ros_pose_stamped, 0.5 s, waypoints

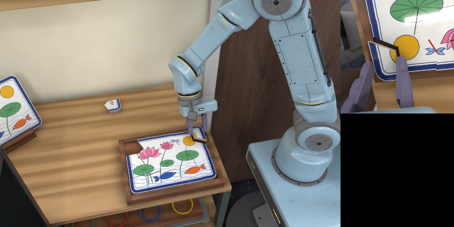R 374 -119 909, -2 41 -91, 100 6 0, 33. Base. Camera 568 486 1648, -14 -67 -73, -98 21 -1
pose: {position: {x: 0.3741, y: -0.1194, z: 0.9085}, orientation: {x: -0.671, y: -0.712, z: -0.143, w: 0.151}}
gripper: {position: 0.0329}
base: {forward: 0.0000, left: 0.0000, turn_left: 0.000}

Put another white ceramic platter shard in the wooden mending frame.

pose: {position: {x: 0.3757, y: -0.1171, z: 0.8999}, orientation: {x: -0.681, y: -0.702, z: -0.141, w: 0.156}}
gripper: {position: 0.0282}
base: {forward: 0.0000, left: 0.0002, turn_left: 0.000}
